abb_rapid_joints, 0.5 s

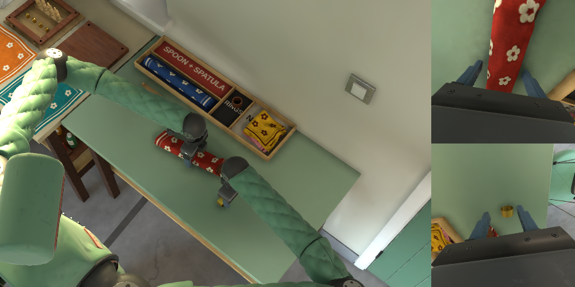R joints 76 49 -100 123 71 -78 -14, 599 -162 102, -1 0 -100, -100 0 1, 58. L joints 67 36 -93 107 66 -79 -6, 668 66 24, 0 -1 -100, 99 16 0, 86. Torso joints 735. Base. Camera 16 -562 1809, 36 30 -88, 64 -77 0
T_ROB_R: MoveAbsJ [76.3,49.0,-99.5,122.5,71.3,-78.2,-13.6], vmax, fine, tool0;
T_ROB_R: g_MoveTo 58.0;
T_ROB_L: MoveAbsJ [66.7,35.9,-93.3,107.3,66.0,-79.4,-6.5], vmax, fine, tool0;
T_ROB_L: g_MoveTo 85.7;
Set_torso [734.8];
Set_base [0.0,0.0,0.0];

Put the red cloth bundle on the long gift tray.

T_ROB_L: MoveAbsJ [66.2,35.7,-93.4,106.8,65.5,-78.9,-6.7], vmax, fine, tool0;
